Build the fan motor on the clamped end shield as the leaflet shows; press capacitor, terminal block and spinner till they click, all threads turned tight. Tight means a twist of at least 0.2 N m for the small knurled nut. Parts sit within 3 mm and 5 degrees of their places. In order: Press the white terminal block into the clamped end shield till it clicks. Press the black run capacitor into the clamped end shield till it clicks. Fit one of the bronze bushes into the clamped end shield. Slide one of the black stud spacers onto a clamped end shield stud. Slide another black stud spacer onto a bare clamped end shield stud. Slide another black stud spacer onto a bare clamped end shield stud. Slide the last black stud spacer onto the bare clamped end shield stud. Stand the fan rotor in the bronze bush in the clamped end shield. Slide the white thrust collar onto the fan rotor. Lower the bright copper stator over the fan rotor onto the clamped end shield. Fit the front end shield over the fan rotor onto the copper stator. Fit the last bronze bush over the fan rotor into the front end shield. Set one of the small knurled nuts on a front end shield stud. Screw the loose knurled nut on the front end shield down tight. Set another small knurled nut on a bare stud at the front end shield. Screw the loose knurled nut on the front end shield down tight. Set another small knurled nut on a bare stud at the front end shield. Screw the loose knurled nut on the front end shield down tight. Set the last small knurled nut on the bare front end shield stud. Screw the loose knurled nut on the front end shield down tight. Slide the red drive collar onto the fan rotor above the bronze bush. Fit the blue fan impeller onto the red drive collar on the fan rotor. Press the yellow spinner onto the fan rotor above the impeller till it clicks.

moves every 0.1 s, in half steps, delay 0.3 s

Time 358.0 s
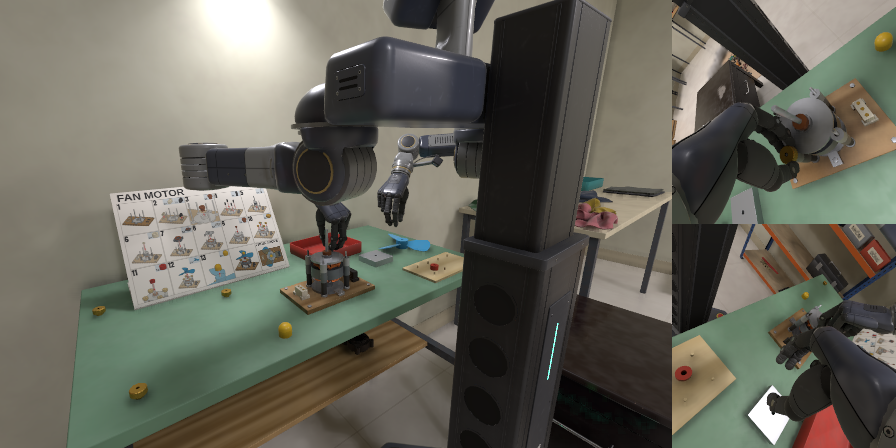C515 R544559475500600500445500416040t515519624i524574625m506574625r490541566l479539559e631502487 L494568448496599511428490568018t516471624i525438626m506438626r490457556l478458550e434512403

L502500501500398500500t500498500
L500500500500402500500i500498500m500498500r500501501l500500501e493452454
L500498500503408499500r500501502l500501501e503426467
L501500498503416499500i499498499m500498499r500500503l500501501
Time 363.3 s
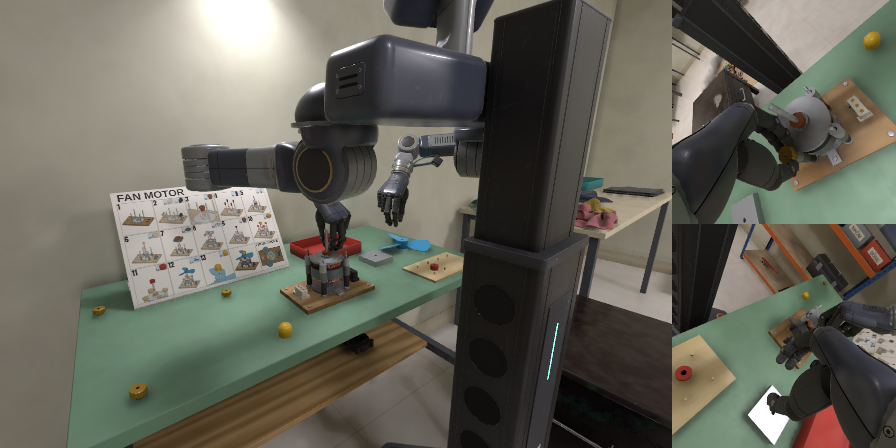C515 R544559475500600500445500416040t515519624i524574625m506574625r490541566l479539559e631502487 L494568448498599512439490578016t516469624i523439625m506438625r490457556l478459551e435512406

L504496500502488501500t499495499i500503500m500504499
L504490502499452502500t500501500i500499500m500499500e483498472
L506486502500414500500t501502500i500498500m500498500e471494445
L504488502500398500500t501503499i499498499m500498499e469492433
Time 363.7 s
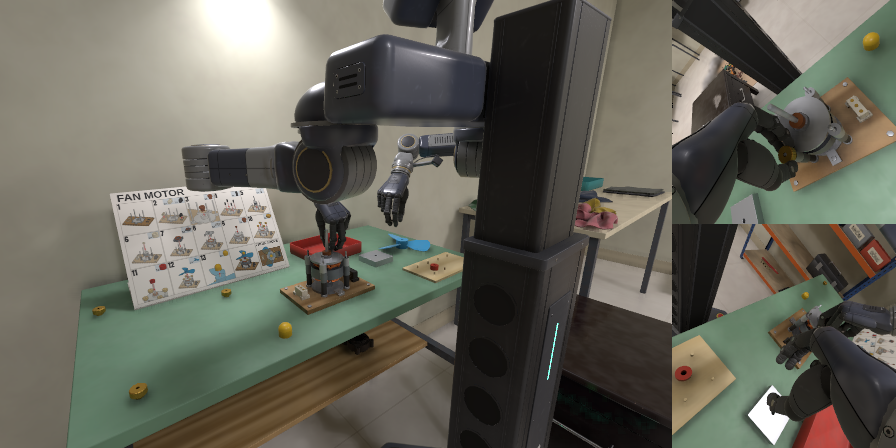C515 R544559475500600500445500416040t515519624i524574625m506574625r490541566l479539559e631502487 L494568448498599512438489578016t515470624i524439625m506438625r490457556l478459551e435512406

L503494499500396500500t500502500e470490425
L503498499501396498500t500501500e477478430
L502498501501396498500t500499500
L500498500501402498500t500499500
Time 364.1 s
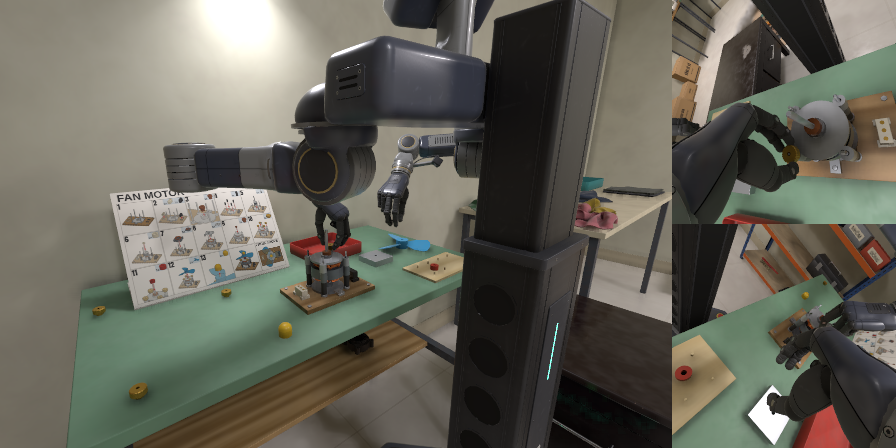C515 R544559475500600500445500416040t515519624i524574625m506574625r490541566l479539559e631502487 L494567449491599509407489536021t515472624i524436625m506436625r490457556l478459551e430511396

L501500498501410498500e502432468
L503500499501418498500i500499500m500498500r500502502l500501502e513408488
L503500499501424498500e513434499
L503498499501428498500r500500502e510474508
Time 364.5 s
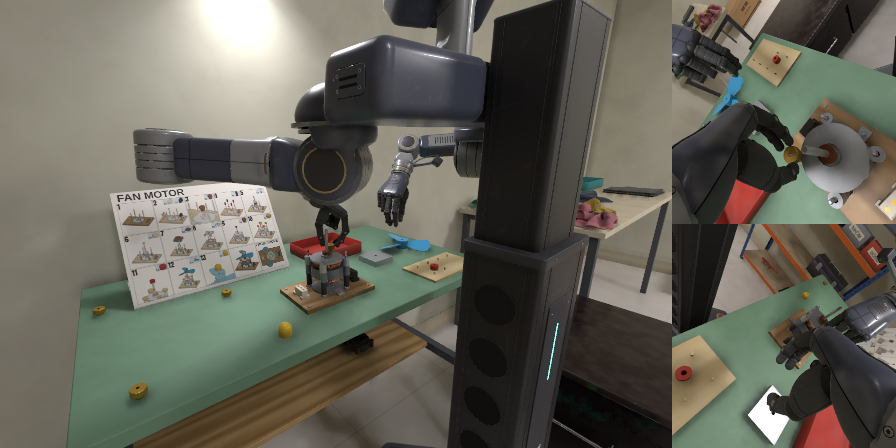C515 R544559475500600500445500416040t515519624i524574625m506574625r490541566l479539559e631502487 L494566449487599501409489460022t515473624i523436625m506435625r490457556l478459551e426504382

L500498500500426500500r500500501l501500501
L497500501500426500500r500500501
L498500499500424500500r500500501
L498500499500414500500
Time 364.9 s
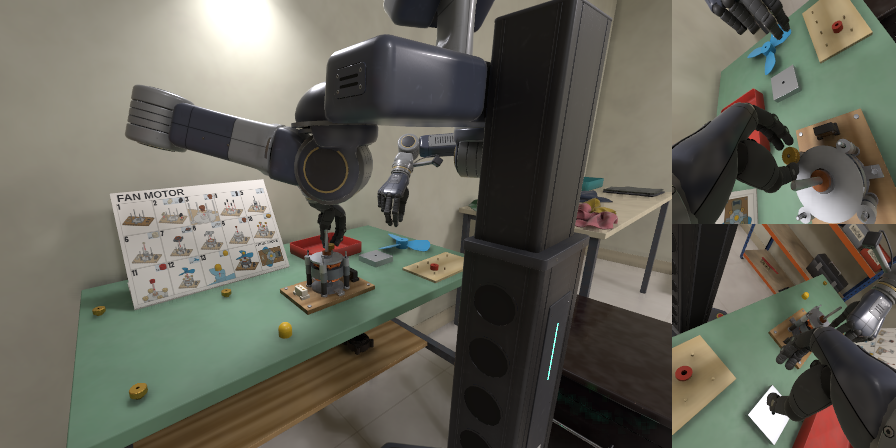C515 R544559475500600500445500416040t515519624i524574625m506574625r490541566l479539559e631502487 L494566449490599494446489416024t515473624i523435625m506433625r490459558l478460553e428490381

L497498501500406500500e529500579
L497498501500400500500r500500502l500501502
L496500498499396502500e549502593
L497506497499394502500
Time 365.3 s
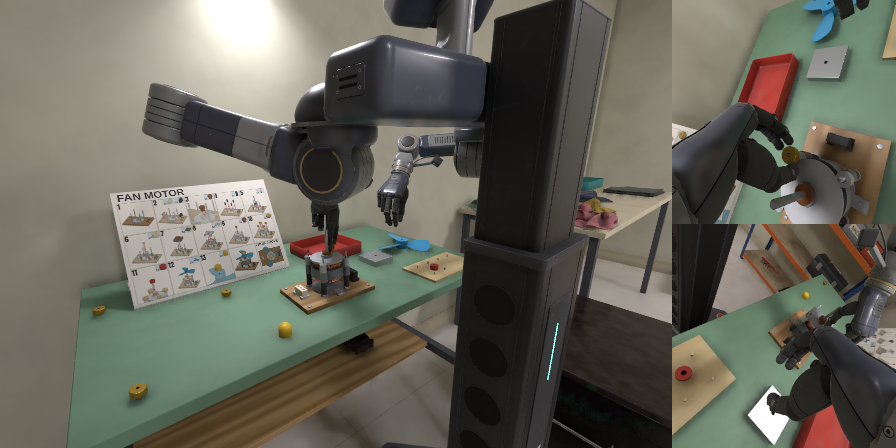C515 R544559475500600500445500416040t515519624i524574625m506574625r490541566l479539559e631502487 L494567449495599489502489401024t515473624i523435625m506433625r490459559l479460553e431489391

L497510497499396502500l500500501e548522578
L498510495497430501500e532516548
L500504496497472501500
hold
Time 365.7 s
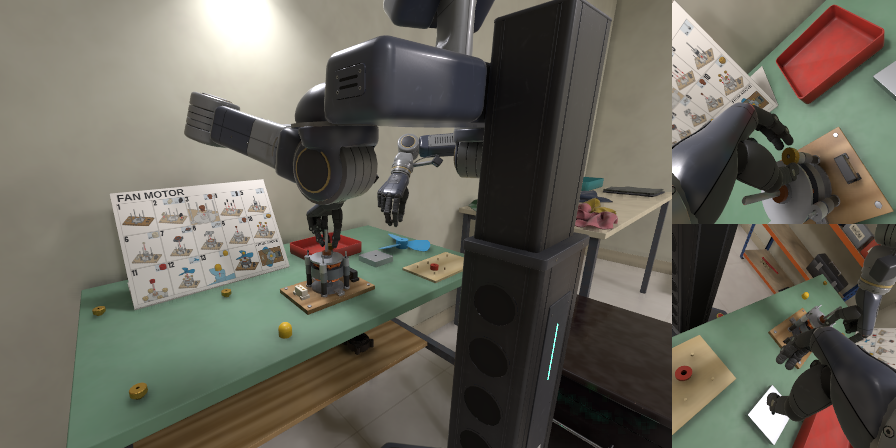C515 R544559475500600500445500416040t515519624i524574625m506574625r490541566l479539559e631502487 L494567449504599489571489430024t515473624i523435625m506433625r490459561l478460555e441490410

hold
L499500497
Lt500498500
Lt500499500i500503501m501504500r500501505l501501504
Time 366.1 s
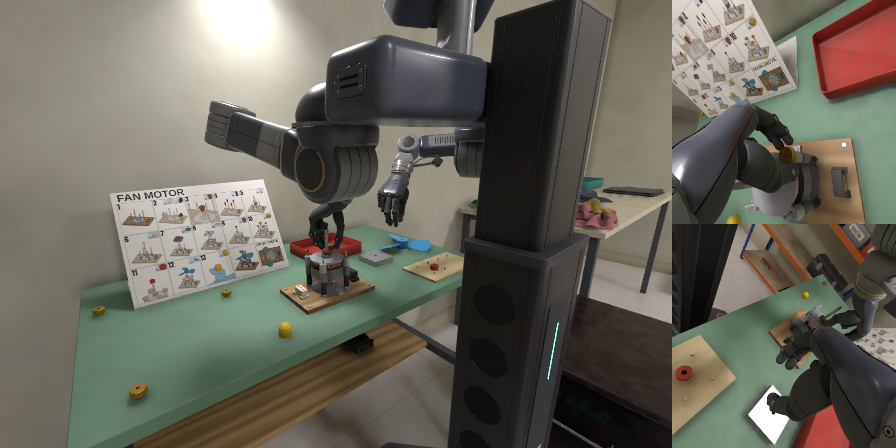C515 R544559475500600500445500416040t515519624i524574625m506574625r490541566l479539559e631502487 L494568449507599490589489456024t515473624i523435625m506433625r490459561l478460556e445492416

L499500497500502500500t499500500
L499500497500506500500t500501500i500504500m500505500
L499500497500506500500t500500499i500506500m500505500
L501500498500506500500t500499500i500506500m500505500
L502498496500506500500t500496499i500501499m500501499
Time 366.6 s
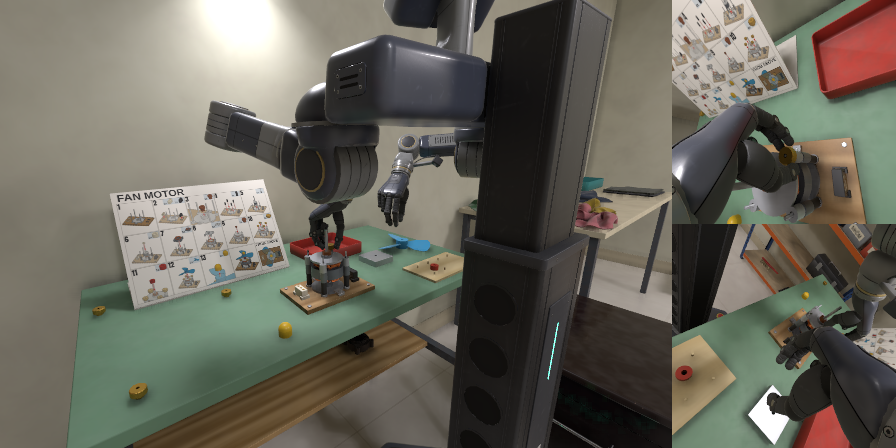C515 R544559475500600500445500416040t515519624i524574625m506574625r490541566l479539559e631502487 L494568449507599490589489455022t515473624i523437626m507436625r490460565l479461559e445492416

L502498496501522498500t501488498i499503498m500503498r500500498l500499498
L503500497501566498500t502481495i498507497m499507496r500500497l501500497e473488459
L503500497502602501500t502480494i498509497m499509496r500500497l501500497
L503498497502614501500t501484495r500500497l501500497e445484406
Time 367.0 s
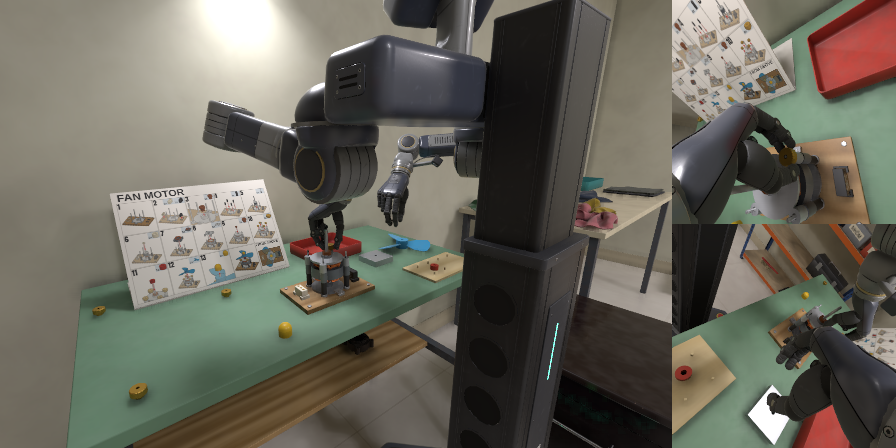C515 R544559475500600500445500416040t515519624i524574625m506574625r490541566l479539559e631502487 L493568449506599489586489451020t515474624i524440626m507439626r490460566l479461560e444492415

L503498497500610500500t500483495i499509497r500500497
L503498497500600500500r500500497l500500498e463494411
L502498496501592498500r500500497l500500498
L501498498501584498500l500499498e474518436
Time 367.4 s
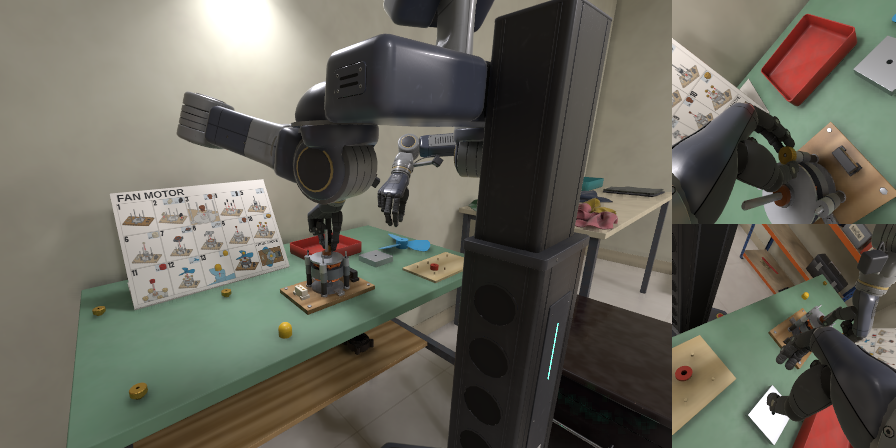C515 R544559475500600500445500416040t515519624i524574625m506574625r490541566l479539559e631502487 L494568449499599488538489408016t516471624i523440625m505439625r490460563l479461556e436489402

L501498498501578498500r500499497l500499498e478532452
L501498498501574498500
L501498498501572498500
L501498498500574500500t499483495r499499499l500499499e489562495
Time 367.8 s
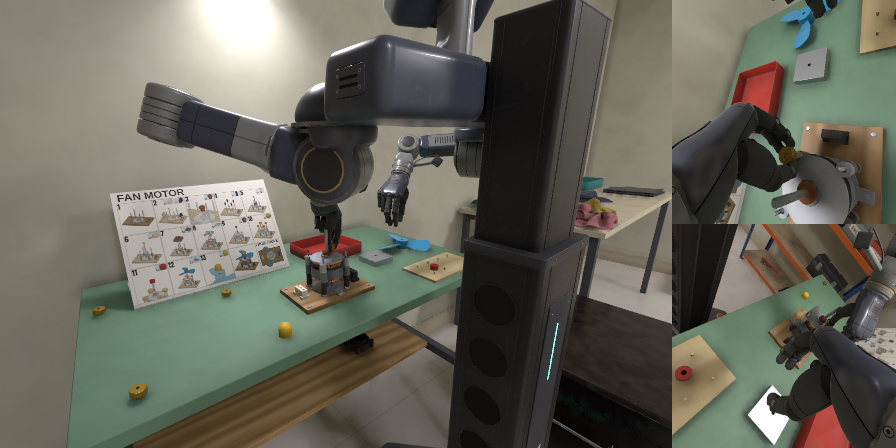C515 R544559475500600500445500416040t515519624i524574625m506574625r490541566l479539559e631502487 L494568449491599491469488406016t516471624i524440625m505439625r490460559l479461553e429490385

L501498498500578500500
L499498497500584500500
L499498497500594500500t498483495r500499499l500499499
L499498497500604500500e518538563
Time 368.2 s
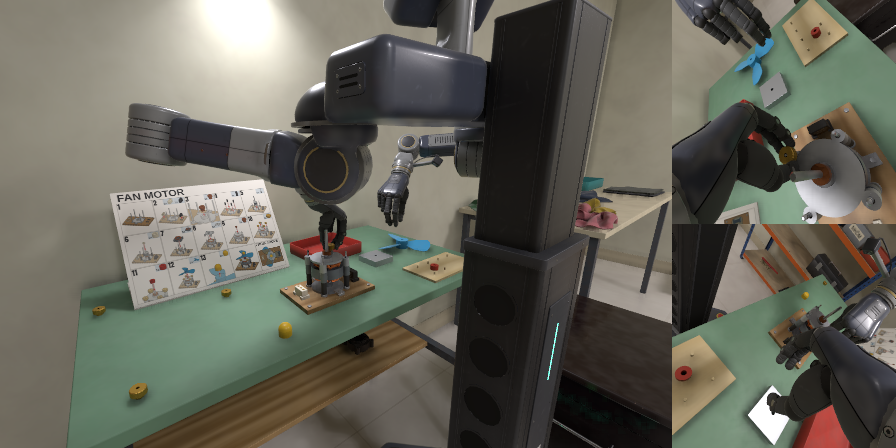C515 R544559475500600500445500416040t515519624i524574625m506574625r490541566l479539559e631502487 L494568448488599497424489437016t517471624i524440625m505439625r490459557l479460552e426499381

L499498497498612499500
L498498499497616501500e531512584
L499498497499618502500
L496500494499600502500t494484495m500505498r500499500e539494574
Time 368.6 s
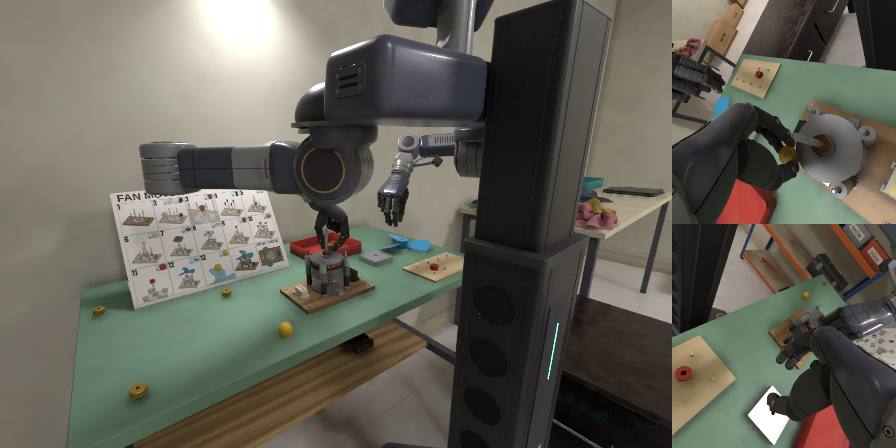C515 R544559475500600500445500416040t515519624i524574625m506574625r490541566l479539559e631502487 L494568448489599506401489501016t517470624i524440625m505439625r490458556l478458551e427511388

L495500491497554503500t490484494m501502499
Li498515495
L499500497499504502500
Lt501484495i497512496
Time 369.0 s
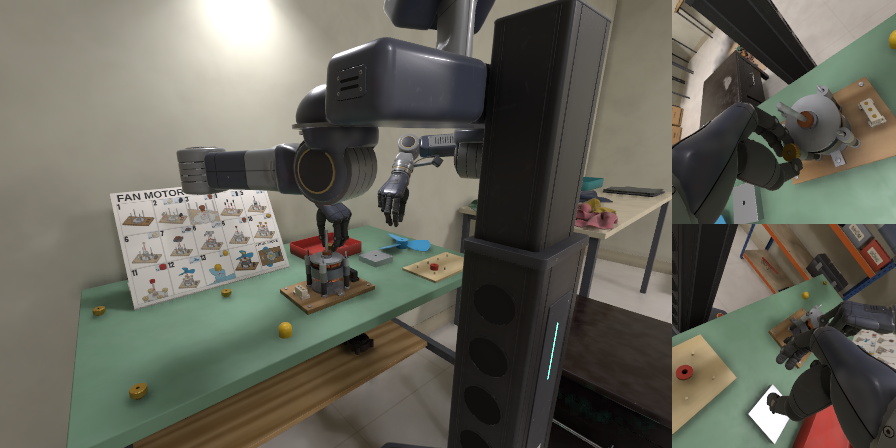C515 R545559475500600500445500416040t515519624i524574625m506574625r490541566l479539559e631502487 L495568449498599512433490573015t520470624i524437626m505443623r490457556l478458551e434512405

hold
Lt502490497i498507497m500503499
L498500499502496501500t500498500i500501500m500501500
L500498500502478501500t499501500i500499500m500499500
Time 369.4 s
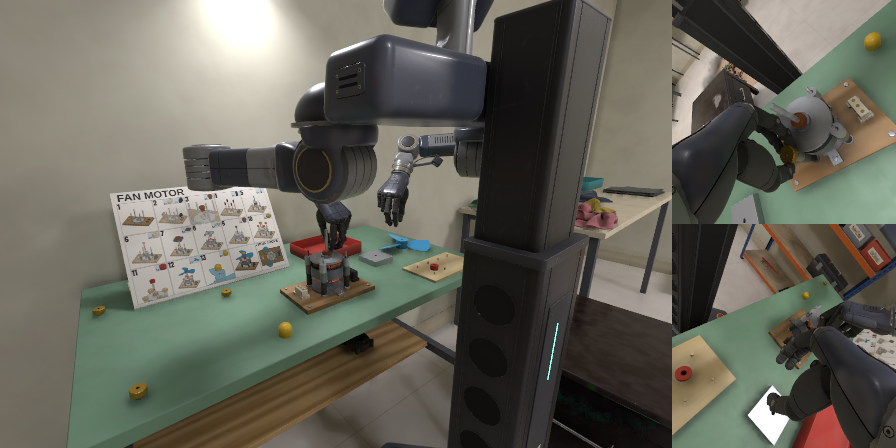C515 R544559475500600500445500416040t515519624i524574625m506574625r490541566l479539559e631502487 L494568448498599511439490578015t511470623i525439626m506440624r490457556l478458551e436512407

L501490498500440500500t499502500i500498500m500498500e476500458
L501488498500408500500t500502500m500498500e467494437
L501492498500396500500i500499500e465490426
L503496499501394498500t500500499e470488425
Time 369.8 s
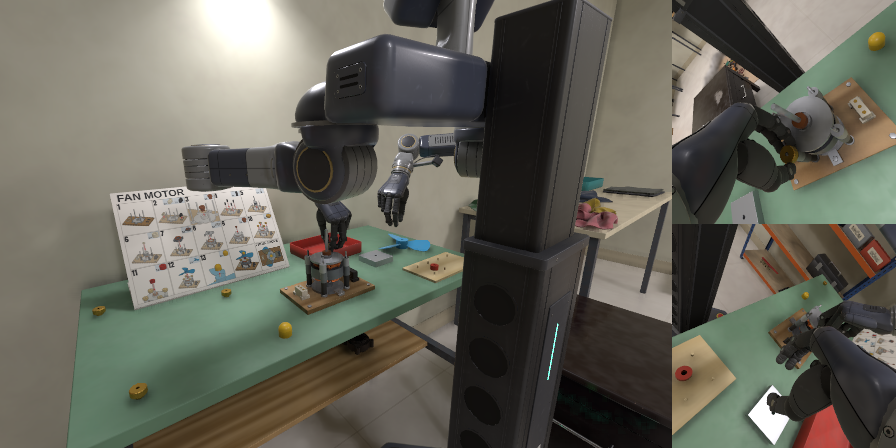C515 R544559475500600500445500416040t515519624i524574625m506574625r490541566l479539559e631502487 L494568448497599511434489574018t511471624i525437626m506439624r490457556l478458551e435512405

L502498501501394498500t500499500
L502498501501398498500e482464437
L503498499501406498500t501500500i499498499m500499500r500502503l500501503e493440454
L503498499500412500500t502501501m500498501r500502504e502420473
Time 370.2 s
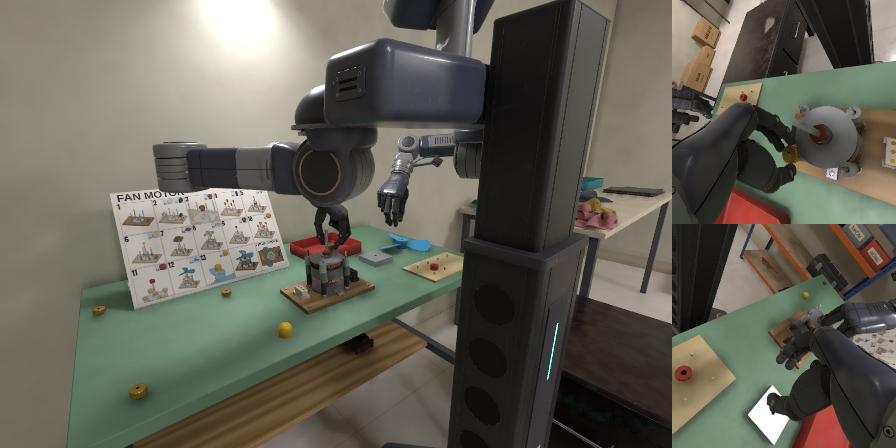C515 R544559475500600500445500416040t515519624i524574625m506574625r490541566l479539559e631502487 L494567449489599506401489511021t511473624i525436626m506437624r490457556l478458551e428510391

L503500499500418500500t503501501i499498500r500503504
L501500498503422499500m500498501r500502503l501502503e510454497
L501500498503424499500r500502503l501502503e507478509
L500498500501424498500r500500502l501501503
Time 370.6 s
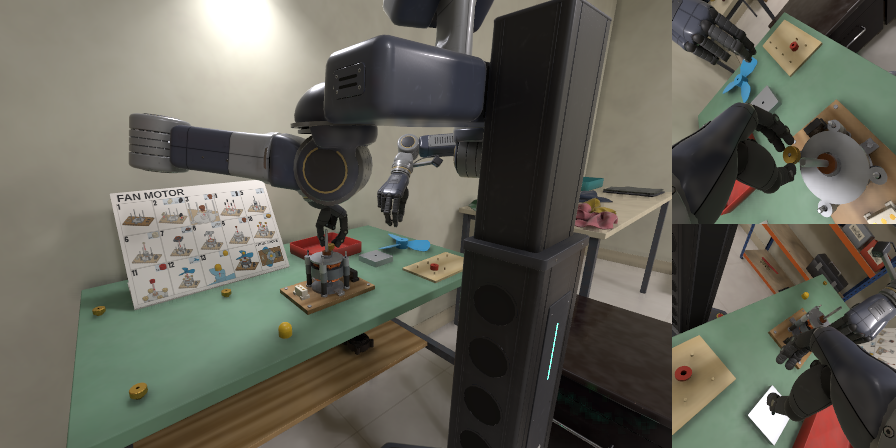C515 R544559475500600500445500416040t515519624i524574625m506574625r490541566l479539559e631502487 L494567449488599497419488442022t512472624i524434625m506436624r490459559l478459553e426497381

L499498502500422500500r500500502
L498500499500418500500l500500502
L498498499500410500500t501500500r500500502e525496571
L498498499500402500500l500500502
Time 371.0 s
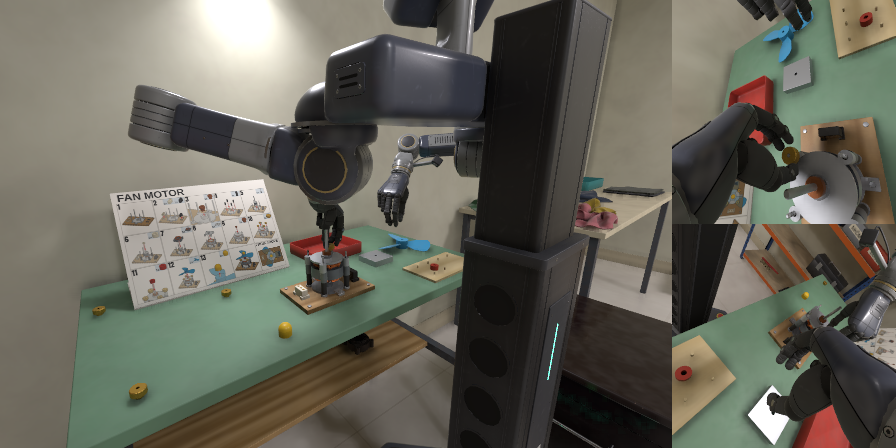C515 R544559475500600500445500416040t515519624i524574625m506574625r490541566l479539559e631502487 L494567449491599492464489407024t514473625i524433626m506434625r490461562l479461556e429490383

L498500499500396500500r500499501e546502594
L498502499500394500500r500499501
L497508497499396502500e550516583
L498510495497412501500e542518562
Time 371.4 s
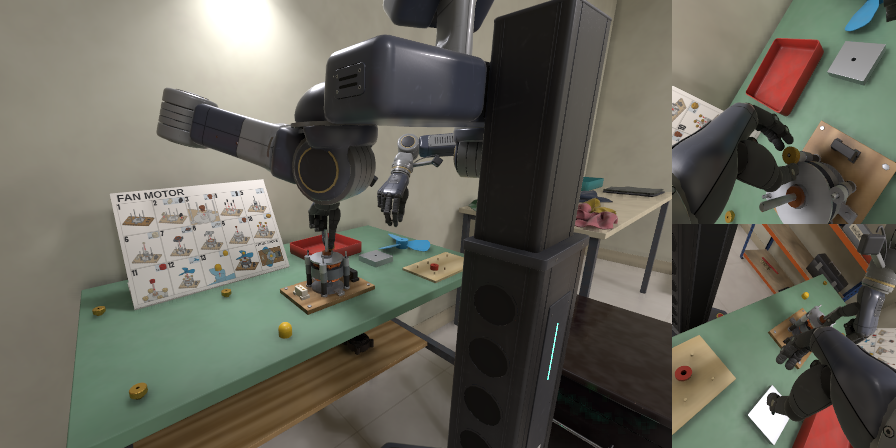C515 R544559475500600500445500416040t515519624i524574625m506574625r490541566l479539559e631502487 L494567449498599488529489405024t514473625i524433626m506434625r490461565l478461558e434490398

L498506495497452501500t500498499
L500504496
L500500496500498500500t500499500
hold
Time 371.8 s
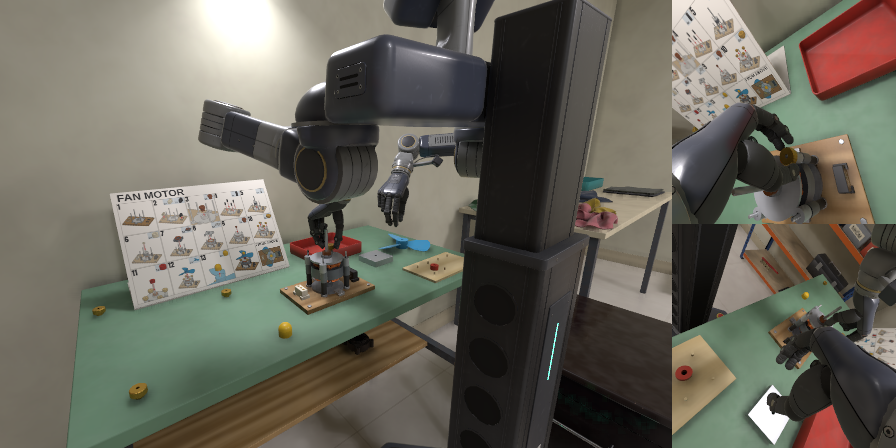C515 R544559475500600500445500416040t515519624i524574625m506574625r490541566l479539559e631502487 L494568449507599491586489450025t515474625i524433626m506434625r490460565l478461559e444492414

hold
hold
L499500497500502500500i500503500m500502500
L499500497500504500500i500506500m500505500
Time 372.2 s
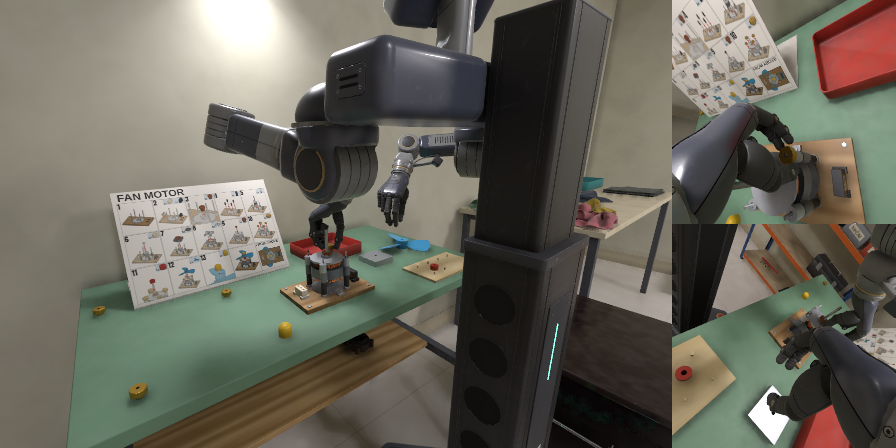C515 R544559475500600500445500416040t515519624i524574625m506574625r490541566l479539559e631502487 L494568449507599491589489456024t515473625i524433626m506434625r490460566l478461559e445493416

L499500497500506500500i500506500
L501500498500506500500i500506500m500505500
L501500498500506500500i500506500m500499500
L501500498500514500500t500498500i500503500m500501500
L503500499500552500500t501490498i499504498m500504498e478490469
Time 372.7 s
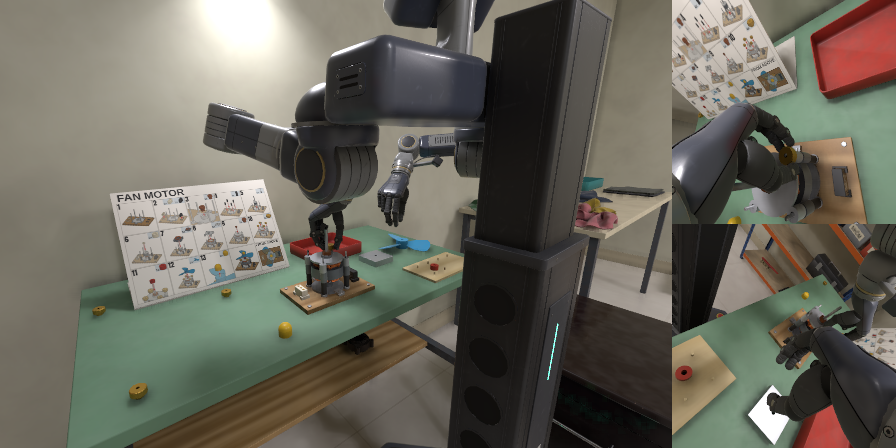C515 R544559475500600500445500416040t515519624i524574625m506574625r490541566l479539559e631502487 L493568449507599490588489453020t515473625i524438626m506438625r490460566l478461559e444493415

L503500497500592500500t501484496i498506497m499508497r500500497l501500497e460482439
L502498494500612500500t501483495i498507497m499508497
L502498494500614500500t501482495i498508497m499509497r500500497e447490401
L502498496503606499500t500481494i498510496m500509496r500500497l501500498
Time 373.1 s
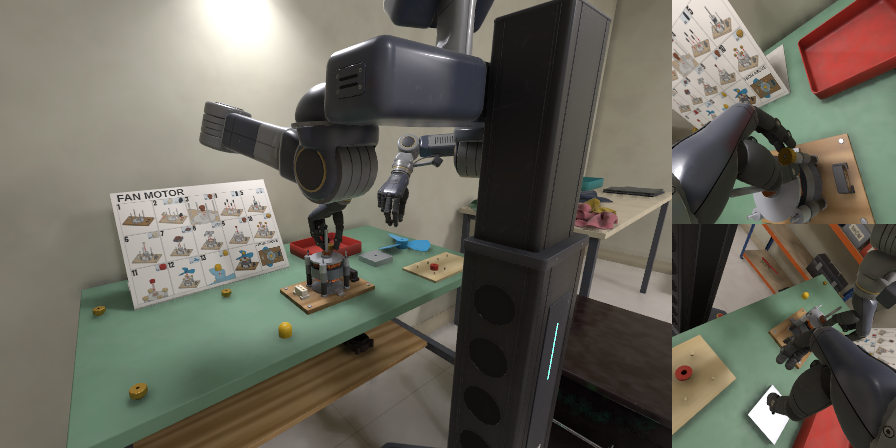C515 R544559475500600500445500416040t515519624i524574625m506574625r490541566l479539559e631502487 L494568449505599489577489437018t515473625i524441626m506438626r490460566l478461559e442492412

L500498496503596499500i498511496m500510496l501500498e470492414
L499498497501586498500r500500497l500500498
L499498497500576500500t499481494r500500497l500500498e482508449
L499498497503572499500
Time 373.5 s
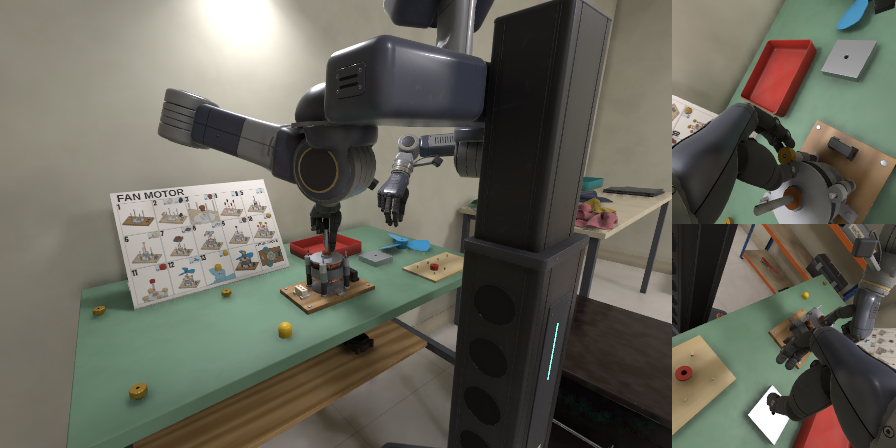C515 R544559475500600500445500416040t515519624i524574625m506574625r490541566l479539559e631502487 L494568449495599488506489401016t517471624i524441625m506439625r490460562l479461556e432490393

L498498499501570498500r500499498l500499498
L498498499500572500500
L498498499500574500500
L498498499501576498500t498481494r499499499l500499499
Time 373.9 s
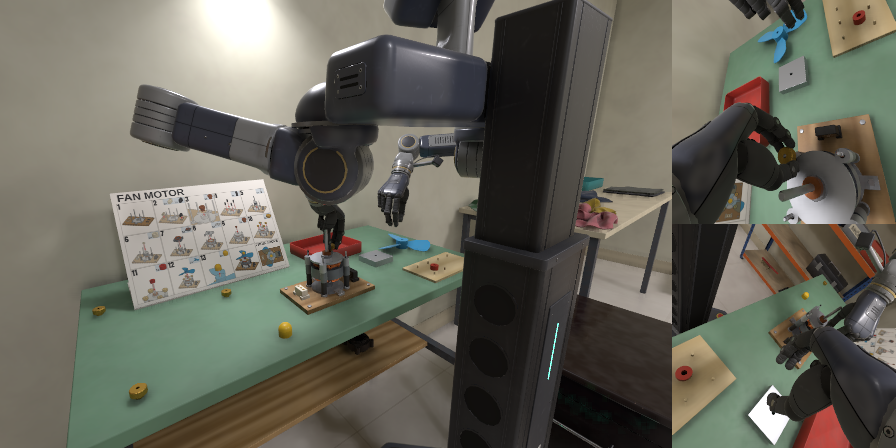C515 R544559475500600500445500416040t515519624i524574625m506574625r490541566l479539559e631502487 L494568448489599493448489415016t517471624i524441625m506439625r491460559l479461553e428491382

L497498501500588500500
L497498501500600500500e510550549
L497498501500608500500t497481494r500499499l500499499
L497498501500614500500e528520580
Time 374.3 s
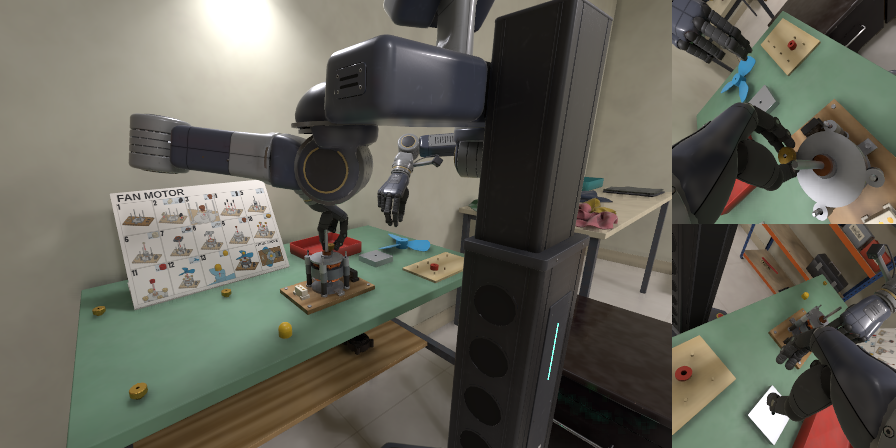C515 R544559475500600500445500416040t515519624i524574625m506574625r490541566l479539559e631502487 L494569448488599500411489455016t517471624i524441625m506439625r490459557l479460552e426502382

L497498501500616500500
L496498498499614502500e543500586
L496500494497578503500t492481493i500513496m500506497r500499500
L492500493497532503500
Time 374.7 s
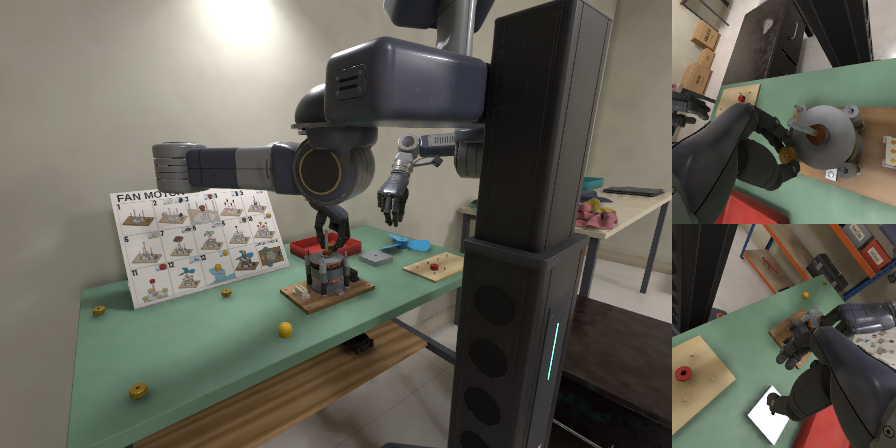C515 R544559475500600500445500416040t515519624i524574625m506574625r490541566l479539559e631502487 L494568448492599509406489532016t518471625i523439626m506440625r490458556l478458551e429511395

Lm500499501
hold
Lt503492498i499511496m500501499
Lt502497500i500505499
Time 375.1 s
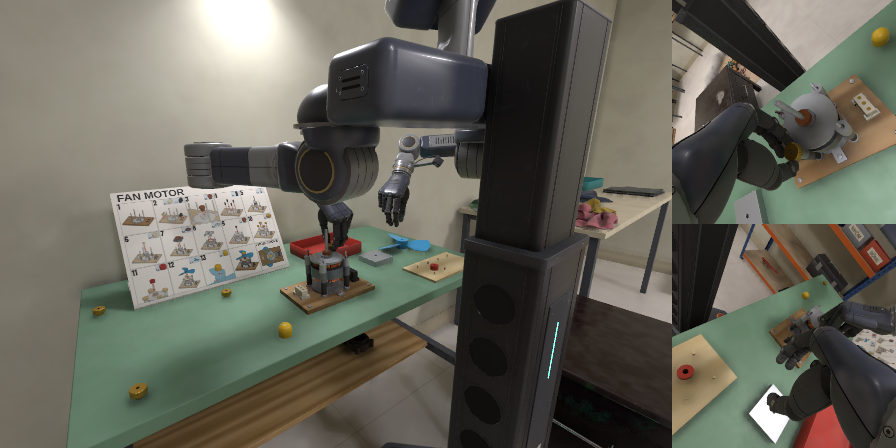C515 R545559476500600500445500417040t515519624i524574625m506574625r490541566l479539559e631502487 L496568449499599512437490577011t513468624i522437626m506446622r490457556l478458551e435511406

L489500491498496504500t501501500i500499500m500500499
L490496492498460504500t501502500i500498500m500498500e483494472
L492490493498418504500t501503500i500496500m500496500e472492447
L493490495497396501500t502503500i500497500m500497500e465490427
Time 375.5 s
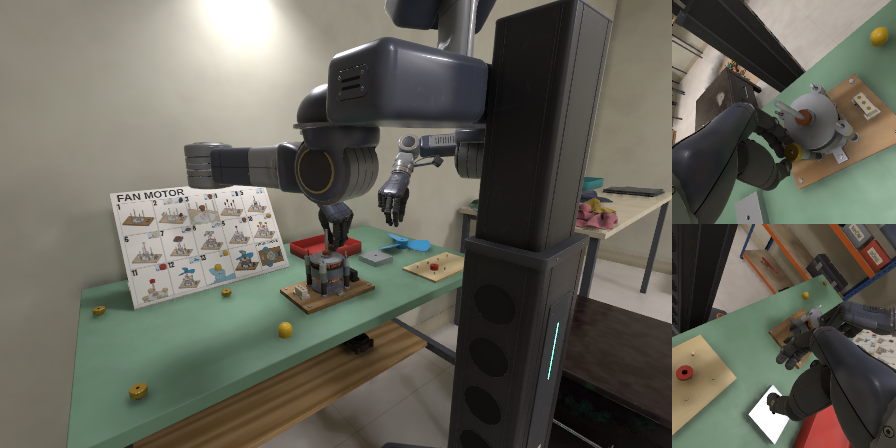C515 R545559475500600500445500416040t515519624i524574625m506574625r490541566l479539559e631502488 L496568449499599512437490577007t509465622i522438626m506447622r490457556l478458551e435511406

L498494495498392499500e467486422
L502496496500390500500
L503498499500390500500m500503498e484462438
L500498500501400498500m500503498
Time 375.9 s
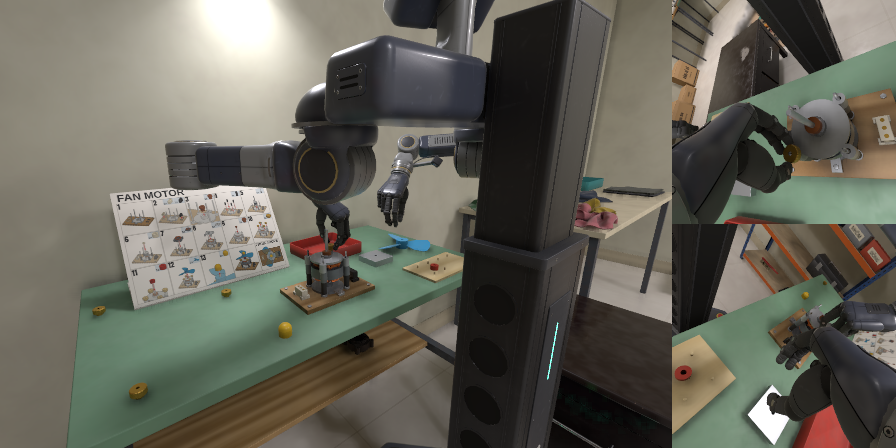C515 R544559475500600500445500416040t515519624i524574625m506574625r490541566l479539559e630502488 L494567449492599509408489537017t508469622i522434626m506439624r490457556l478458551e430510396

L500500500501412498500m500503498e501426466
L500500500499418497500
L499500497499422497500m500503499e510452496
L502500496501424498500e499502502
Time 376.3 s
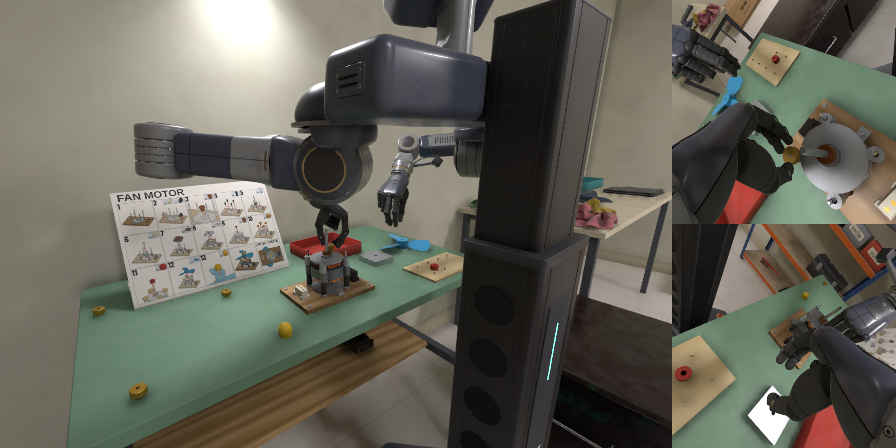C515 R544559475500600500445500416040t515519624i524574625m506574625r490541566l479539559e631502487 L494567449487599501409488461018t509470622i522433626m506440623r490457556l478458551e426502383

L499500497500424500500e493534512
L498500499500420500500
L496500498500416500500t502500500m500504499
L498500499500408500500
